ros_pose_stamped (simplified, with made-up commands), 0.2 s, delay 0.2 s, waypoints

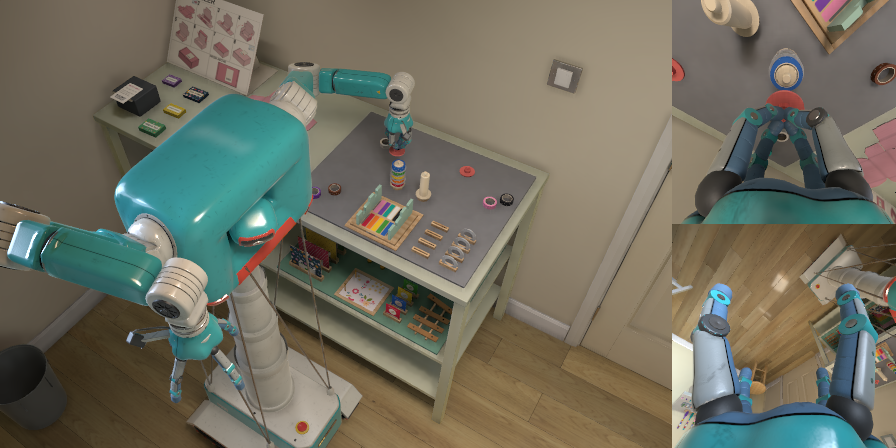R 316 -385 509, 0 0 -100, 0 100 0, 126, tips 0 -73 123, 72 0 123, 0 72 123, -72 0 123. L 133 607 158, 0 1 -100, -2 -100 -1, 2, tips 0 7 122, 8 0 122, 0 -8 123, -8 0 123. Base. Camera 808 -674 1443, -38 53 -75, 83 55 -3
right_pose: {position: {x: 0.3162, y: -0.3854, z: 0.5091}, orientation: {x: 0.000, y: -1.000, z: 0.000, w: 0.001}}
right_gripper: {position: 0.1261}
right_thumb: {thumb_x: 0.0000, thumb_y: -0.0726, thumb_z: 0.1232}
right_index: {index_x: 0.0724, index_y: 0.0000, index_z: 0.1233}
right_middle: {middle_x: 0.0000, middle_y: 0.0724, middle_z: 0.1233}
right_ring: {ring_x: -0.0724, ring_y: 0.0000, ring_z: 0.1233}
left_pose: {position: {x: 0.1332, y: 0.6067, z: 0.1578}, orientation: {x: -1.000, y: 0.008, z: 0.000, w: 0.005}}
left_gripper: {position: 0.0022}
left_thumb: {thumb_x: 0.0000, thumb_y: 0.0073, thumb_z: 0.1224}
left_index: {index_x: 0.0080, index_y: 0.0000, index_z: 0.1224}
left_middle: {middle_x: 0.0000, middle_y: -0.0083, middle_z: 0.1227}
left_ring: {ring_x: -0.0077, ring_y: 0.0000, ring_z: 0.1226}
base: {forward: 0.0000, left: 0.0000, turn_left: 0.000}

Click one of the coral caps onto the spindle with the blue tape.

right_pose: {position: {x: 0.3170, y: -0.3850, z: 0.5091}, orientation: {x: 0.000, y: -1.000, z: 0.000, w: 0.000}}
right_index: {index_x: 0.0723, index_y: 0.0000, index_z: 0.1233}
right_ring: {ring_x: -0.0723, ring_y: 0.0000, ring_z: 0.1233}
left_pose: {position: {x: 0.1324, y: 0.6032, z: 0.1577}, orientation: {x: -1.000, y: 0.008, z: 0.000, w: 0.002}}
left_gripper: {position: 0.0000}
left_thumb: {thumb_x: 0.0000, thumb_y: -0.0030, thumb_z: 0.1162}
left_index: {index_x: -0.0068, index_y: 0.0000, index_z: 0.1133}
left_middle: {middle_x: 0.0000, middle_y: 0.0074, middle_z: 0.1128}
left_ring: {ring_x: 0.0073, ring_y: 0.0000, ring_z: 0.1133}
base: {forward: -0.0001, left: 0.0000, turn_left: -0.001}
